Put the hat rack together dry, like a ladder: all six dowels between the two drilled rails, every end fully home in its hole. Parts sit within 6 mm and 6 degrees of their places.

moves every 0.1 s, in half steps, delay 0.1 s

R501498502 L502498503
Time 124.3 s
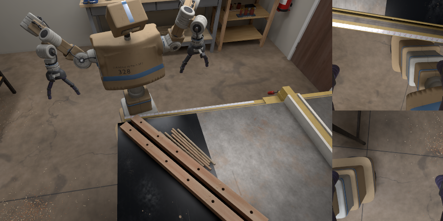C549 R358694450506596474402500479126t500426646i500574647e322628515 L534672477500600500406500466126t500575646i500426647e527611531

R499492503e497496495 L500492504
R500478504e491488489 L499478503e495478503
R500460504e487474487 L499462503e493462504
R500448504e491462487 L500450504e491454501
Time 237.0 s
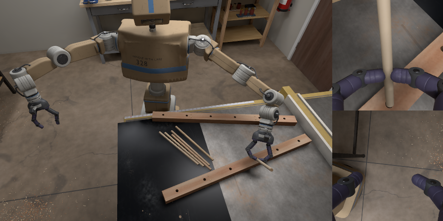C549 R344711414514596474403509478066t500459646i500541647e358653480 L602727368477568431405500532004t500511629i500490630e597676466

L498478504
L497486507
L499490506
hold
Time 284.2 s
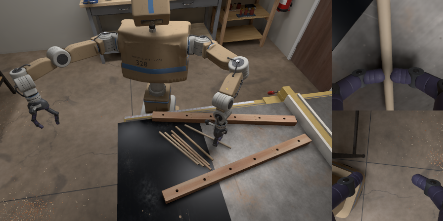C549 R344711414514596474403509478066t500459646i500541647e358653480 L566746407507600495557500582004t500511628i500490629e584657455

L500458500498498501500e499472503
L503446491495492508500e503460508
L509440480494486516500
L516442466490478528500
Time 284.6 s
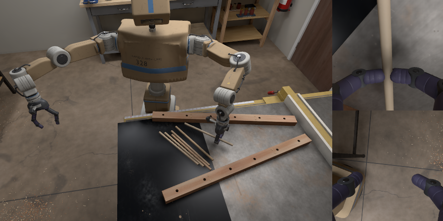C549 R344711414514596474403509478066t500459646i500541647e358653480 L566737405503600493554504584004t500511628i500490629e585651456

L520448454488472536500
L525456446488464544500
L527462442489460545500
L532470446493458545500
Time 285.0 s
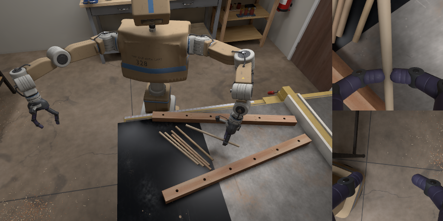C549 R344711414514596474403509478066t500459646i500541647e358653480 L570727394479596483530523593004t500511628i500490629e590650460

L532474451495458544500
L536478456496454543500
L538482459499452539500
L541486464500448538500e483528485
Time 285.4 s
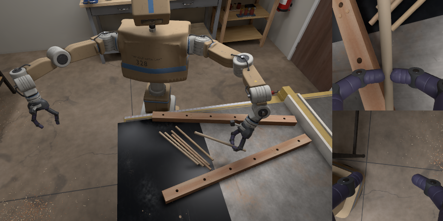C549 R344711413514596474403509478066t500459646i500541647e358653480 L576723384460587472496529596004t500511628i500490629e589654458

L542490469501448535500
L543492475500446533500
L538492478498448530500
L534494483495448529500e547536536
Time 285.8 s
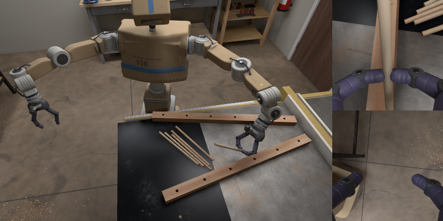C549 R344711413514596474403509478066t500459646i500541647e358653480 L585721376452575454450520584004t500511628i500490629e588660457

L531494485494448528500e570546557
L531484485490450525500
L531480485487450525500
L527478487486452526500
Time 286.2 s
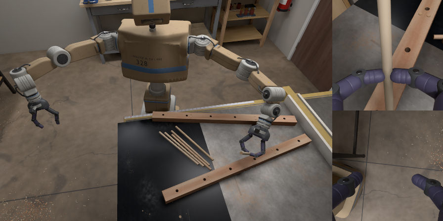C549 R344710414514596474403509478066t500459646i500541647e358653480 L592719371459563434420510559004t500511628i500490629e600668467

L520478487485458524500
L513482491487468518500
L507488496490478511500i500527479
L502492499494490506500
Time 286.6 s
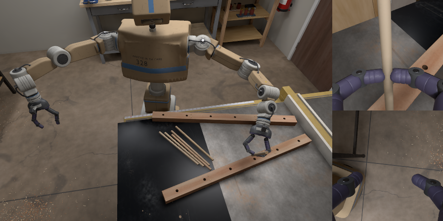C549 R345711414514596474403509478066t500459646i500541647e358653480 L597716368470553421407502536004t500511628i500490629e607677479

hold
L499496503498500501500
L498498504
hold
